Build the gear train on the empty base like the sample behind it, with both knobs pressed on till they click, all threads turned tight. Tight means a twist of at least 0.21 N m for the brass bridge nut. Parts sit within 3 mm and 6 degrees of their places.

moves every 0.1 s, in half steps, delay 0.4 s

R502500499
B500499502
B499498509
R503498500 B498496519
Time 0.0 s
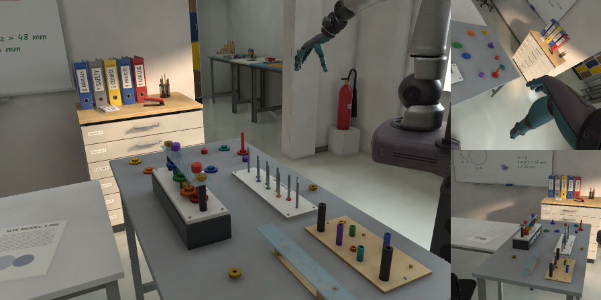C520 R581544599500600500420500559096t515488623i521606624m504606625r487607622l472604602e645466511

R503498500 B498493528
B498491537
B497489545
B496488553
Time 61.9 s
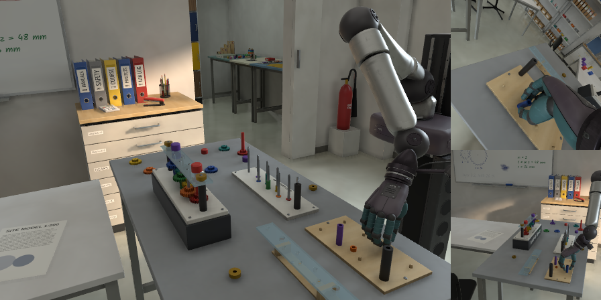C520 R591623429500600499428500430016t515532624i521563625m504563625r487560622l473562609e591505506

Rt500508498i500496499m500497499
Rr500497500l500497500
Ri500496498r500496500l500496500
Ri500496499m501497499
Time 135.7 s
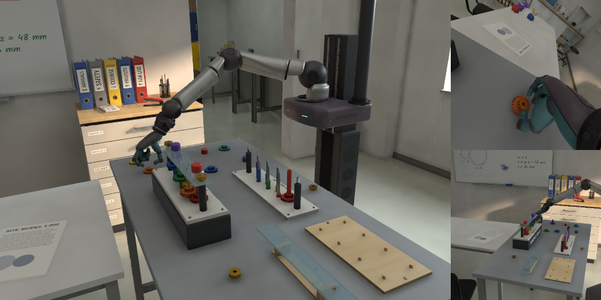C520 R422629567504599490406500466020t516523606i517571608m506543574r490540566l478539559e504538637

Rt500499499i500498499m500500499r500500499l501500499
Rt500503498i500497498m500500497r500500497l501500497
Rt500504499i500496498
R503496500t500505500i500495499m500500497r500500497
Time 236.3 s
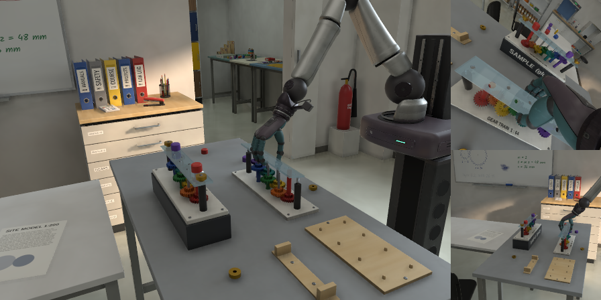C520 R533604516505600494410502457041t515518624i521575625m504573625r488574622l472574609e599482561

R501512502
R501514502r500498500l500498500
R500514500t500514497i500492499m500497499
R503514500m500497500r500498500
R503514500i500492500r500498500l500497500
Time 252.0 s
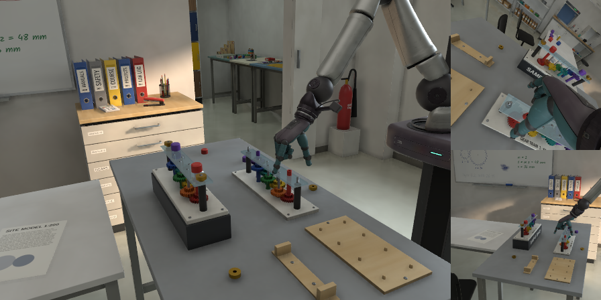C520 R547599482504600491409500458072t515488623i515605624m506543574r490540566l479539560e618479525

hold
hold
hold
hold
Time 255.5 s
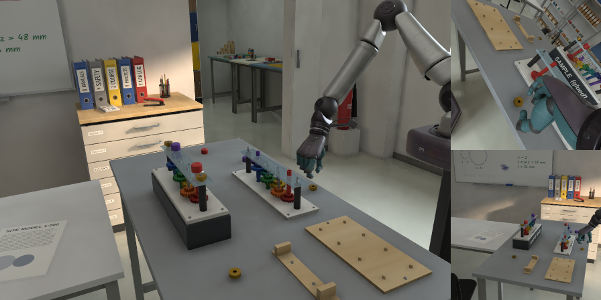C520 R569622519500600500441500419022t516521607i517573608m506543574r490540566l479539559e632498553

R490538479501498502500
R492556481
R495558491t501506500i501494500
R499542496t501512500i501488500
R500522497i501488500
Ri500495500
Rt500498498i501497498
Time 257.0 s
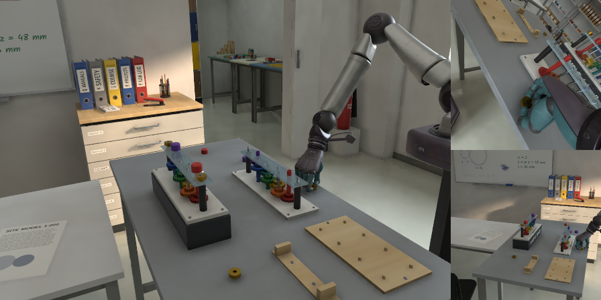C520 R567633516500600500442500419010t517529605i518564607m506543571r491540563l479539557e626508558

R490420479500496500500m500500497r499500497l500500498
R481408459500490500500
R467408436500482500500m500501498r499501498l500501498
R457414421500476500500
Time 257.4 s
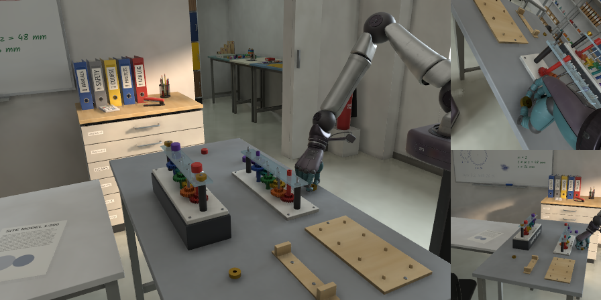C520 R567631516500600500442500419010t517529606i518564609m506544567r491540560l479540554e628505556

R451422411500474500500
R449426407500474500500m500501499r500502499l500501499
R447430406499474498500
R450438409499474498500
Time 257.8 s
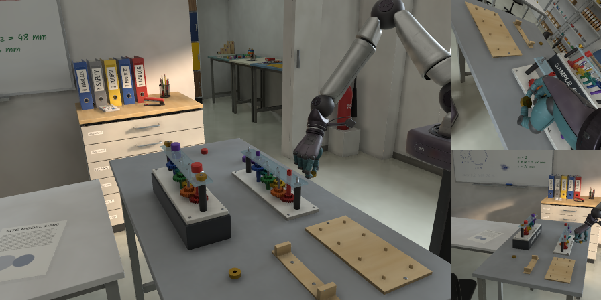C520 R563615509500600500448500415010t517529606i518564609m506544564r490540557l479540552e627493545

R459462423498478501500e461496454
R470488439498484501500e462508470
R482514463498490501500
R493530482
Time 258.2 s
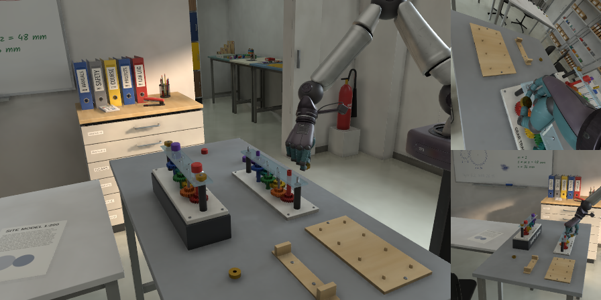C520 R553602492500600500463500407011t517529606i518564609m506545563r490542556l478542551e620488534

R499526496
hold
hold
hold
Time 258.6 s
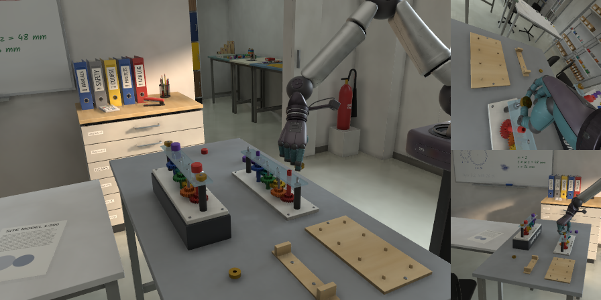C520 R548600482500600500472500404011t517529606i518564609m506545563r490542556l478542551e614491530

hold
hold
R503498503
hold
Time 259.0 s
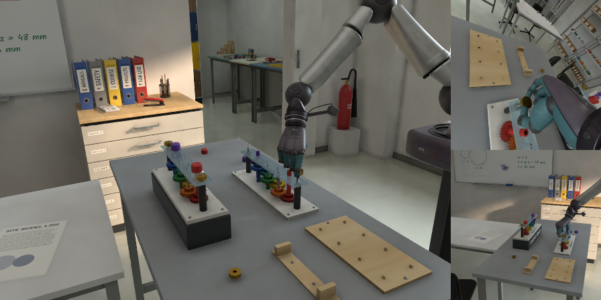C520 R548603482500600500472499404011t517529606i518564609m506545563r490542556l478542551e613492531

R504498502
hold
Ri503483490r500501500
hold
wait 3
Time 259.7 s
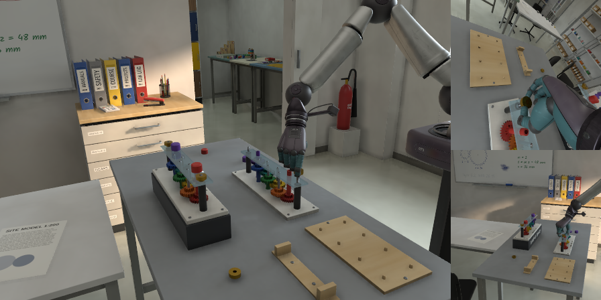C520 R548603482500600500472499404011t517529606i518564609m506545563r490543556l478542551e613492531

hold
R501500502
R501502502
R500506503
R501508502
R503510500
R503512500
R503512500
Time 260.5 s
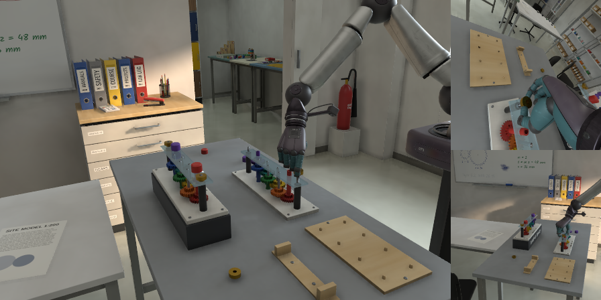C520 R548603482500600500472499404011t517529606i518564609m506545563r490543556l478542551e613492531

R503498500
Rt501512496
hold
hold
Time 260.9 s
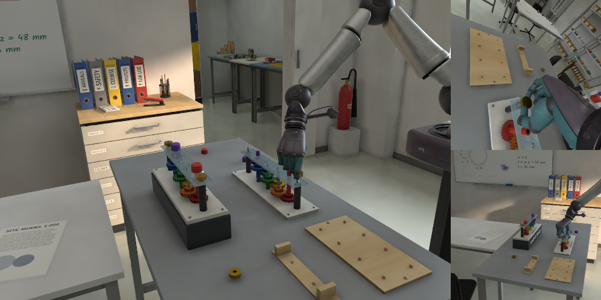C520 R547605482500600499472499404011t517529606i518564608m506545563r490543556l478542551e612493532

hold
hold
R501492502
R501486502
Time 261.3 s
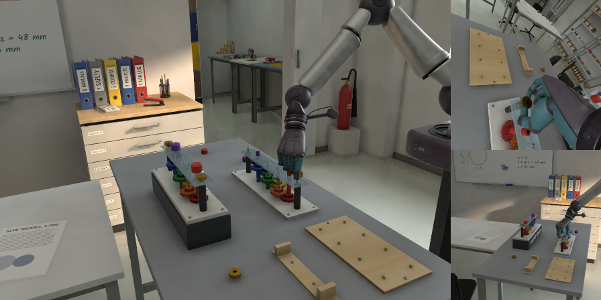C520 R547605482500600500472499404011t517529607i518564608m506545563r490543556l478542551e612493532

R501486502
hold
hold
hold
hold
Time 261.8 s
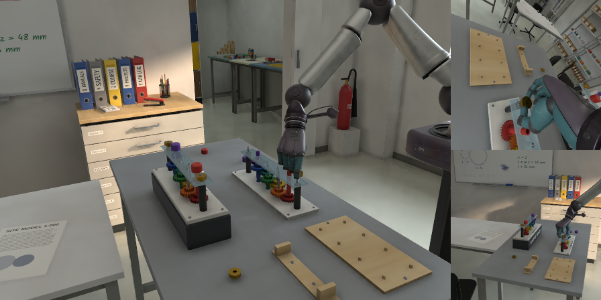C520 R547604482500600500472499404011t518529607i518564608m506545563r490543556l478542551e613492531

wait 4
R502500499
R502504499
R502508499
R503510500
R503512500
R503512500
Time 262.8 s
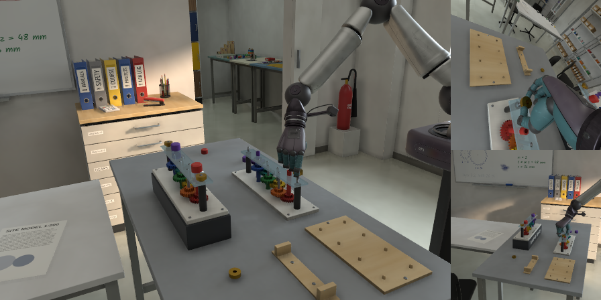C520 R547604482500600499472499404011t518529607i518564608m506545563r490543556l478542551e613492531

R503512500
R503512500i504483489
R503510500
R503506500
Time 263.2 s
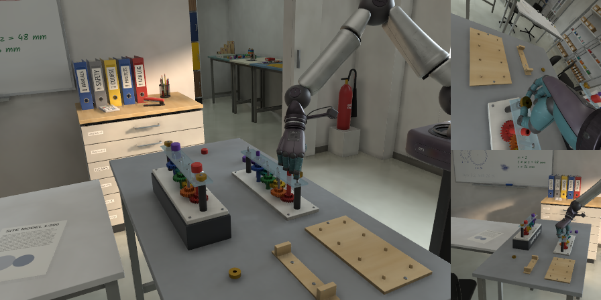C520 R547606482500600499472499404011t518529607i518564608m506545563r490543556l478542551e611494532

R503498500
hold
hold
hold
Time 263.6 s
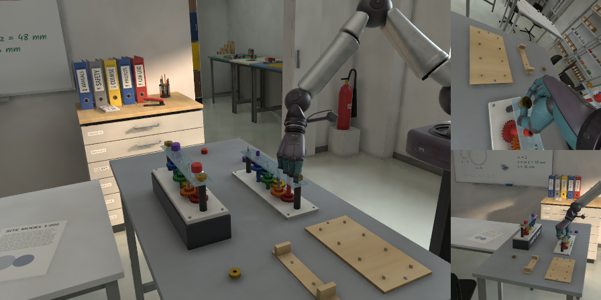C520 R547608482500600499472499404011t518528607i518563608m506545563r490543556l478542551e611495532

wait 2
R504498502500514500500
R503498503500530500500
R504498505500542500500
R504498505500544500500
R504498505500546500500
R505498503500546500500
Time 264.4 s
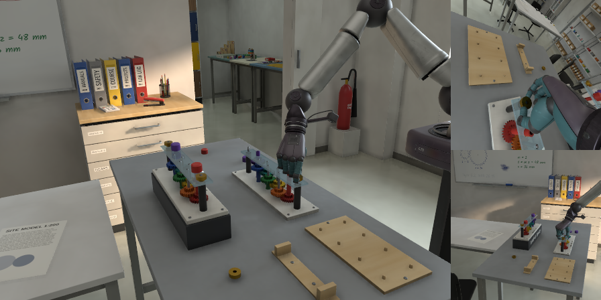C520 R547608482500600499465499406011t518528607i518563608m506545563r490543556l478542551e612494532

R505498503500546500500
R505498503500544500500
R505498503502544499500
R505498503502542499500t500510496i502487493
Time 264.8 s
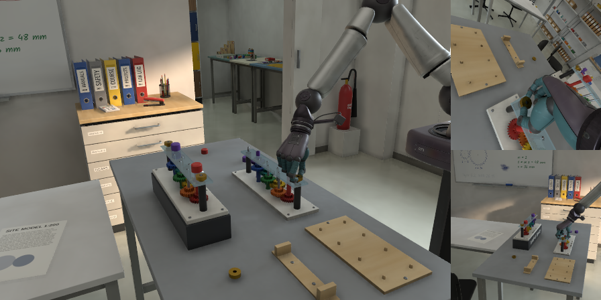C520 R547608482500600499441499419011t518528607i518564608m506545563r490543556l478542551e615491531

R505500503502530499500t500504499i501495498
R504502502t500499500i500501500
R495502494t500496500i500503500
R485502482t500494502i500504500
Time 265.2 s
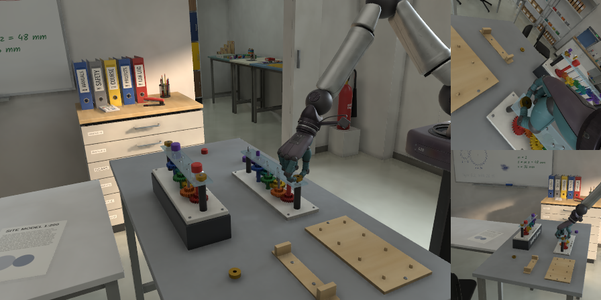C520 R547608482500600500422500438011t518528607i518564608m506545563r490543556l478542551e616488528

R488500461t499494500i499506500m500499505r500498503l500499504
R503500451t499496499i499504500m500500506r500499503l500499503
R540498479t499500497m500500506r500498506l501498506
R566498523t499502497m500500506l500500503
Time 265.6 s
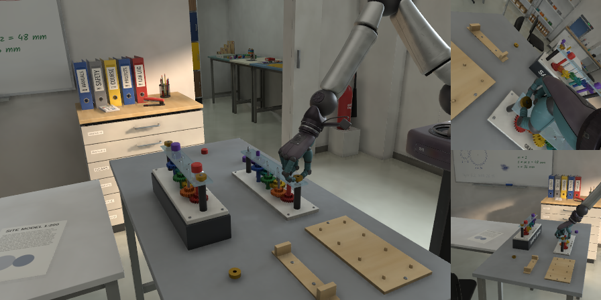C520 R547608482501600500418501443017t517524608i518567608m506545563r490543556l478542551e615487526

R546498552t500503499l500500503
R500498552m500499504r500500502l500500502
R471500553500500500500r500500502
R462500561r500500502
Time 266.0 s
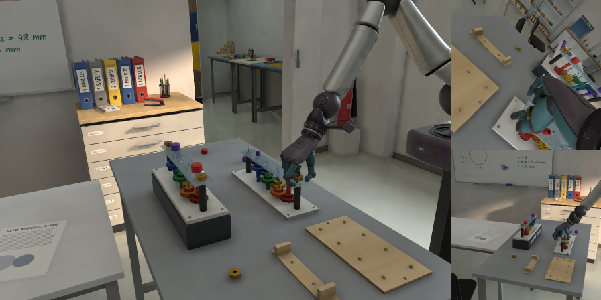C520 R552608478501600500418501443022t516520606i517571608m506545570r490541562l478540556e617486526

R440500537i499495499r500500502l501500501
R431502490i500490497
R459500451
R505500444i500499500r500499501l500499501
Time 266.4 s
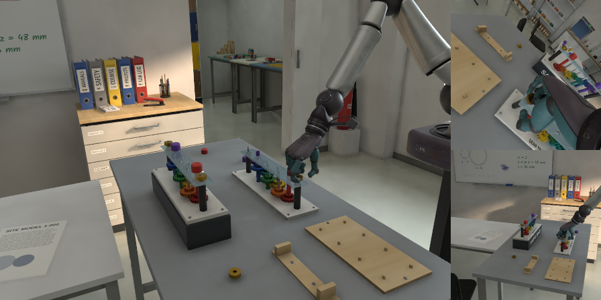C520 R550608486500600501418500442023t517523606i517579610m506544574r490541564l478540558e619487530

R532498445i500501500
R539496444
R560498468t508503500
R574498504t510505498
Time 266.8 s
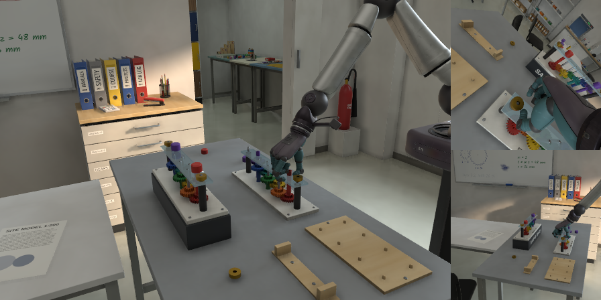C520 R542609483501600500417501444020t514522606i517569607m506544574r490541566l479540559e613488525

R542500543i500500501
R498498554t500500499
R472500554
R465500561t498499501i499500500
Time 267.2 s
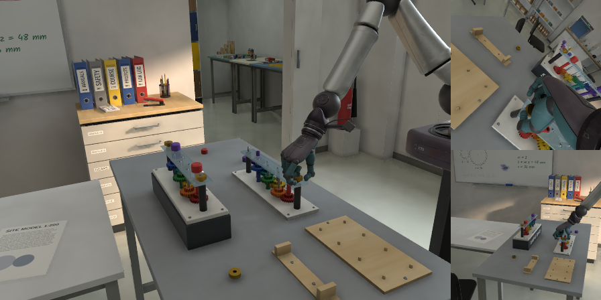C520 R552608478500600500418500443019t517523607i517570607m506544574r490540566l479539560e617487527

R440500537i499497499
R430502491i499491498
R459498451
R506500445i500499500
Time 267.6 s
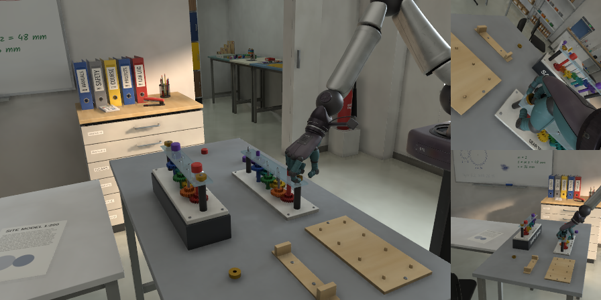C520 R550608485500600501418500442023t518523606i517578610m506544574r490540566l479539560e619488531

R533498446i500501500
R541498443t503501499i500501500
R560498468t508502499
R575498502t511505497
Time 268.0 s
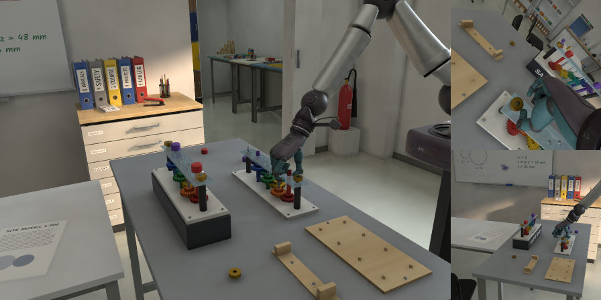C520 R542609483501600501418501443020t514522607i517570608m506544574r490540566l479539560e613488525

R543500542
R498500554t500501500
R474500556
R465500561t498499501e502506512
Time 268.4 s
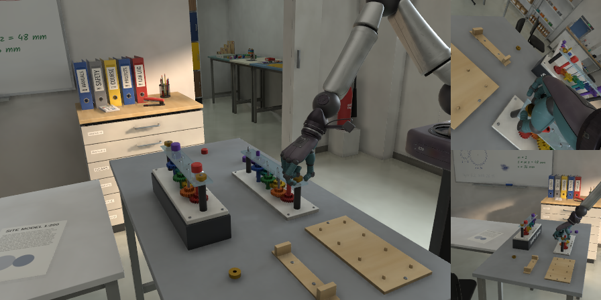C520 R552608478500600500418500443019t517523606i517571608m506544574r490540566l479539560e617487527

R441500536
R429500489i499490498
R439498465i500496499
R467498473i500499500
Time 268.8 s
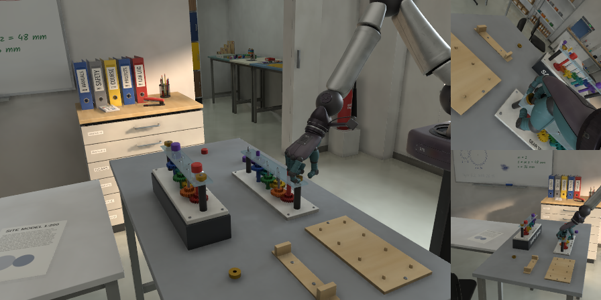C520 R550608486500600501418500442022t518524606i517579609m506544574r490540566l479539560e619488531

Ri500501500
hold
hold
R522500489
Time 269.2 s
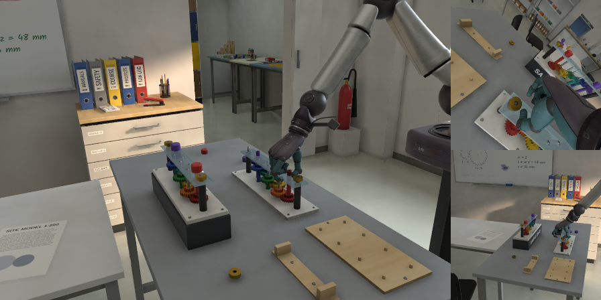C520 R540609484501600500418501443018t517523607i517569607m506544574r490540566l479539560e612489524

R541500471
R544498453
R541498440
R561498467t508500499
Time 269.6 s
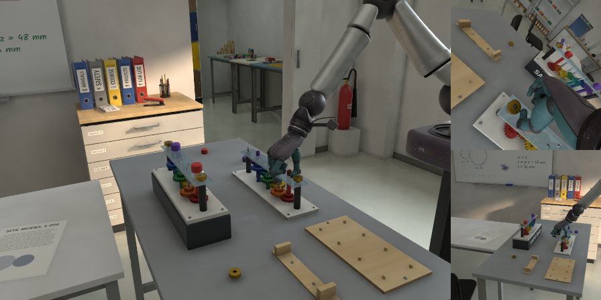C520 R540609484501600500418501443019t517523607i517571608m506544574r490540566l479539560e612489524

R581500500t512503498
R543500539t507503497
R497500552t501501500
R471500556t499500500
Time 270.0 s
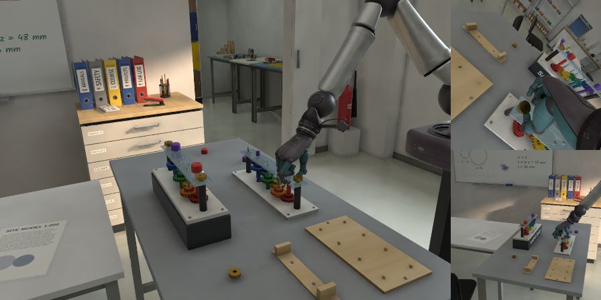C520 R548608478500600499418500443021t513521608i517571608m506544574r490540566l479539560e615487525

R463500562t498500501
R441500536
R431500490i499491498
R459498451
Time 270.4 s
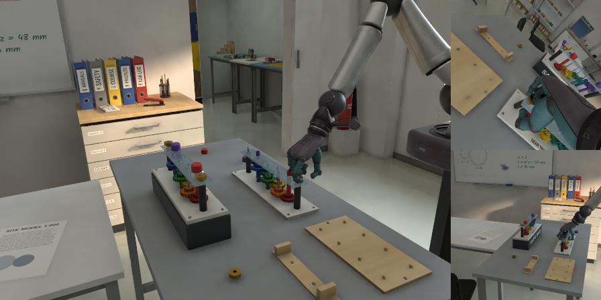C520 R552609482501600500419500442020t519523606i518573608m506544574r490540566l479539560e619488530

R505498444i500499500
R533498446
R541498443
R560500468t508502499
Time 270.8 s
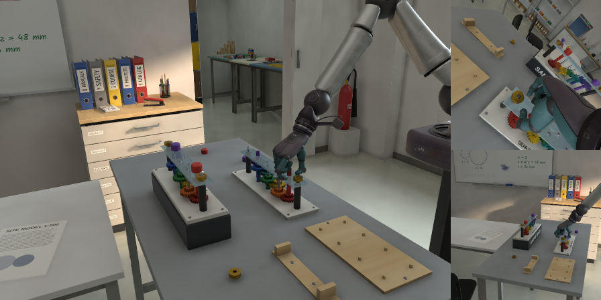C520 R542609485501600500418501443019t517523607i517570607m506544574r490540566l479539560e613489526

R575498502t510505498
R543500545t504503498
R498498554t500501500
R472500554
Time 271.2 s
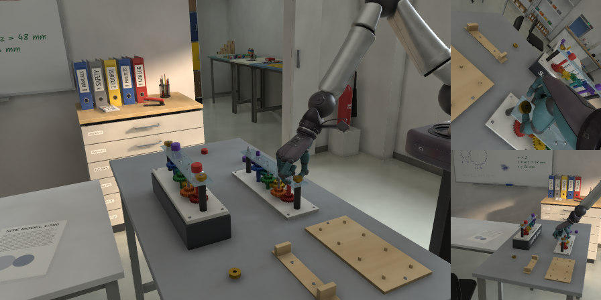C520 R548609477500600499418500443021t515521608i517570608m506544574r490540566l479539560e614487525

R463500562t498499500i499500500
R434498542i498502501
R405498514
R439502483
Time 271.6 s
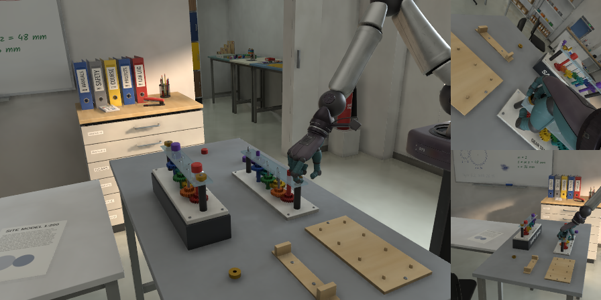C520 R553609482501600499419501441017t518524606i519569607m506544574r490540566l479539560e619488530

R504500449i499498500
R534496440
R539496441
R557498468t507502500
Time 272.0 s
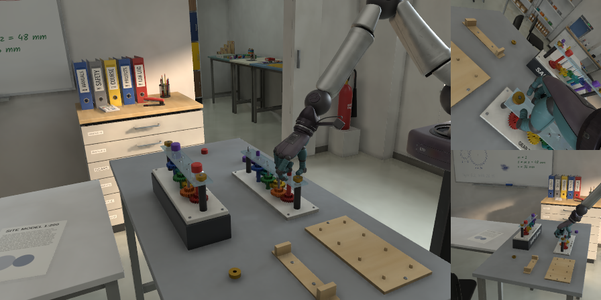C520 R541609485501600500418501443019t517523606i517571608m506544574r490540566l479539560e614489527

R572500505t510505498
R543500545t504503499
R498500554t500501500
R472500554t498500500
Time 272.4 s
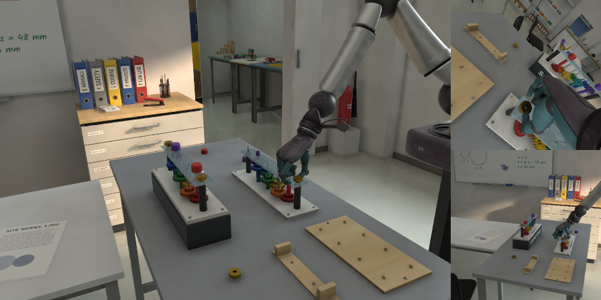C520 R548609477500600500418500443021t515521607i517570608m506544574r490540566l479539560e615487525

R462500561t498499500
R440500537i499497499e478506487
R431500490i500491497
R459498451i500497499
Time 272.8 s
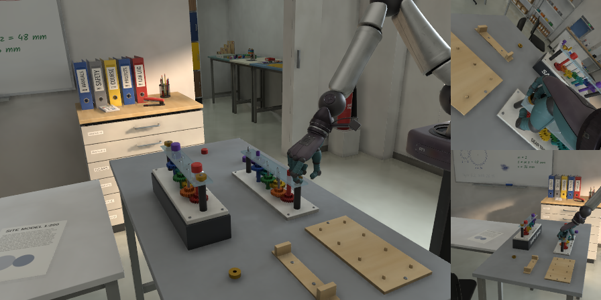C520 R553609482501600500419500442019t518524606i518573608m506544574r490540566l479539560e619488531

R506498445
R533498446
R539498444i500501500
R560498468t508502500
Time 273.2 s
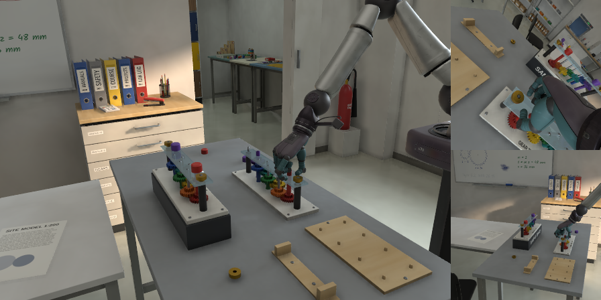C520 R542609484501600500418501443019t517523606i517570607m506544574r490540566l479539560e613489526

R575498502t511505498
R543500542
R498500554t500501499
R472500557t498499500
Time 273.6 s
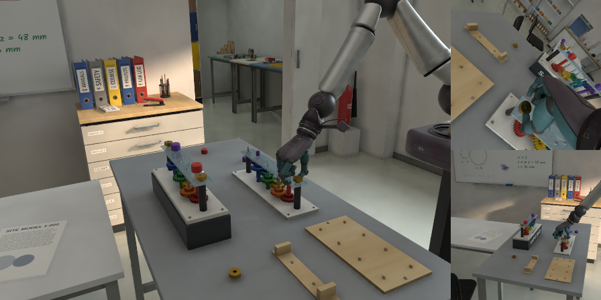C520 R548609477501600499418500443021t514521608i517571607m506544574r490540566l479539560e614488525

R463500562
R435498541
R402500514i496499501
R423502492
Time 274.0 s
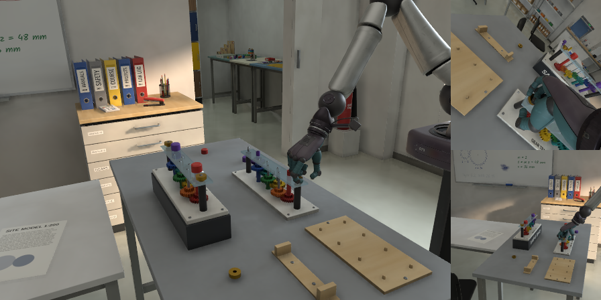C520 R553609482501600499419501441018t518524606i519570607m506544574r490540566l479539560e619488531

R465498477
hold
hold
hold
